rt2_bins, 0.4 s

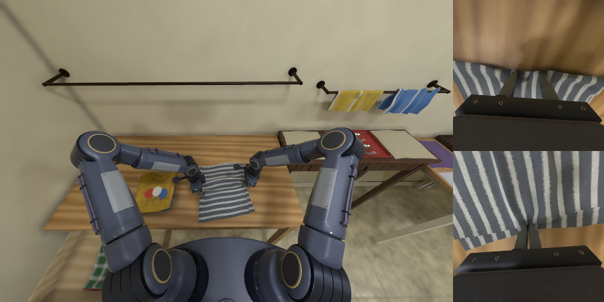R 469 -103 835, 0 20 -98, 100 0 0, 4. L 434 141 841, 0 -10 -99, 99 15 -2, 44. Base. Head 0 49. Camera 51 0 1597, 66 0 -75, 0 -100 0

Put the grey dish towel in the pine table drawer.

0 128 128 128 128 128 128 243 128 128 122 128 128 128 154 128 128 128 128 128
